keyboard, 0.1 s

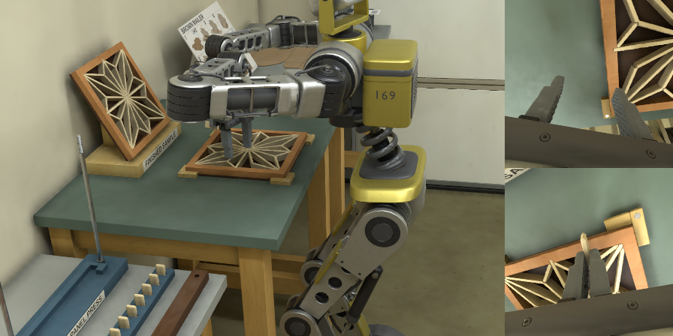R -152 750 1871, -13 99 -11, 40 15 90, 5. L -80 714 1606, 0 100 0, 62 0 79, 60. Base. Camera 815, -3 43 90, 100 6 0

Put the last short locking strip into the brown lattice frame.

R> d11 s25 i1 q7 x5 L> a5 r3 s20 q2
